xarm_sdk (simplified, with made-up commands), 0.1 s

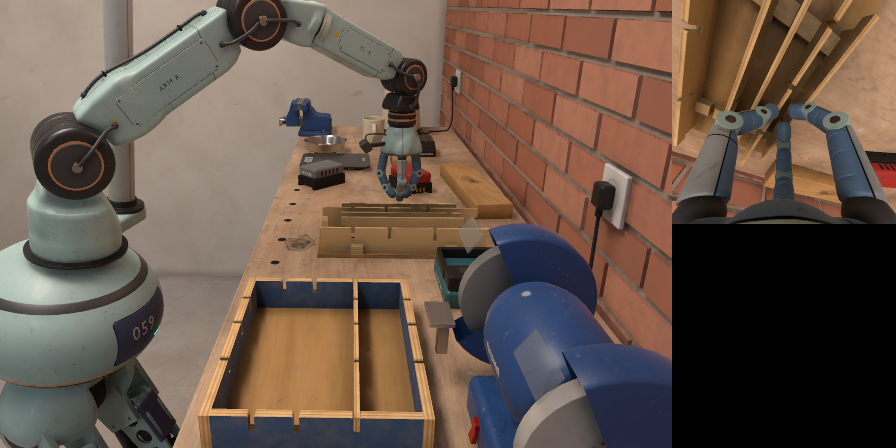R 456 426 93, 1 0 -100, -22 97 0, 15, tips 0 -15 147, 13 7 146, -14 8 147. Base. Camera 619 -784 480, -23 91 -36, 97 25 0
arm.set_servo_cartesian([455.5, 425.8, 92.9, -179.9, 0.3, -167.1])
arm.set_gripper_position(88)
arm.move_thumb(0.0, -15.3, 146.7)
arm.move_index(13.1, 7.4, 146.3)
arm.move_middle(-13.6, 7.8, 146.6)
base.move(0.0, 0.0, 0.0)

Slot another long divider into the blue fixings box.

arm.set_servo_cartesian([456.1, 426.4, 89.5, -180.0, 0.3, -167.1])
arm.set_gripper_position(90)
arm.move_thumb(0.0, -15.5, 146.8)
arm.move_index(13.4, 7.5, 146.4)
arm.move_middle(-14.0, 7.8, 146.8)
base.move(0.0, -0.1, 0.0)
